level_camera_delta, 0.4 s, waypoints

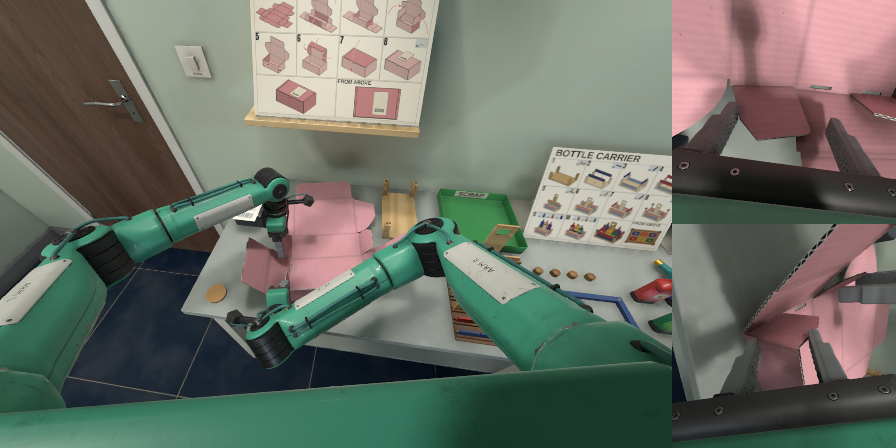R -134 651 298, -6 66 75, -5 -75 66, 49. L -162 646 468, 1 99 -14, 4 -14 -99, 90. Base. Head -4 50. Camera 1438, 0 77 64, 100 0 0

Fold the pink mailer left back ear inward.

R502509500496500499498 L502485475502501500488 B500500500
